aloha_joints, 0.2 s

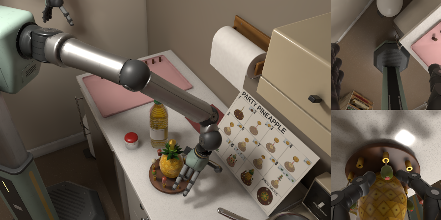R joints 69 101 -128 49 -54 51 -132, 54 -776 81, 2 29 -96, -100 5 -1, 29, tips 0 -24 144, 23 97 134, 0 22 147, -23 96 135. L joints 123 19 -125 92 -66 31 -111, 570 124 309, 0 0 -100, 0 -100 0, 126, tips 0 76 145, 23 -74 147, 0 -74 147, -23 -74 147. Torso joints 915. Base. Camera -685 -962 1113, 68 26 -68, 36 -93 0
[2.153, 0.333, -2.174, 1.603, -1.161, 0.533, -1.929, 1.00, 0.000, 0.076, 0.145, 0.023, -0.074, 0.147, 0.000, -0.074, 0.147, -0.023, -0.074, 0.147, 1.207, 1.755, -2.232, 0.857, -0.950, 0.892, -2.309, 0.23, 0.000, -0.024, 0.144, 0.023, 0.097, 0.134, 0.000, 0.022, 0.147, -0.023, 0.096, 0.135, 0.915, 0.000, 0.000, 0.000]

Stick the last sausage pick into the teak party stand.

[2.153, 0.335, -2.174, 1.605, -1.160, 0.532, -1.928, 1.00, 0.000, 0.076, 0.145, 0.023, -0.074, 0.147, 0.000, -0.074, 0.147, -0.023, -0.074, 0.147, 1.092, 1.809, -2.006, 0.865, -1.131, 0.848, -2.439, 0.23, 0.000, -0.024, 0.145, 0.023, 0.103, 0.130, 0.000, 0.022, 0.146, -0.023, 0.102, 0.129, 0.915, 0.000, 0.000, 0.000]
